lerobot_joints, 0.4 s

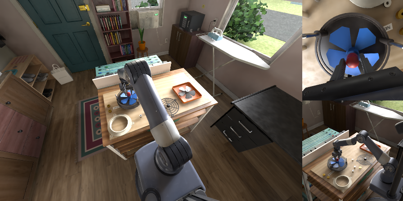R joints -8 62 56 0 62 -165, 645 86 123, 0 0 -100, 11 99 0, 41. Torso joints 578. Base. Head -22 52. Camera 12 126 796, 57 -23 -79, -37 -93 0
{"j1.pos": -8.3, "j2.pos": 61.8, "j3.pos": 56.1, "j4.pos": 0.1, "j5.pos": 61.9, "j6.pos": -165.3, "grip.pos": 37, "t1.pos": 577.8, "forward.pos": 0.0, "left.pos": 0.0, "turn_left.pos": 0.0, "pan.pos": -21.9, "tilt.pos": 52.0}

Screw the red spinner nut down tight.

{"j1.pos": -8.3, "j2.pos": 61.9, "j3.pos": 55.9, "j4.pos": 0.1, "j5.pos": 62.1, "j6.pos": -164.9, "grip.pos": 27, "t1.pos": 577.8, "forward.pos": 0.0, "left.pos": 0.0, "turn_left.pos": 0.0, "pan.pos": -21.8, "tilt.pos": 51.8}
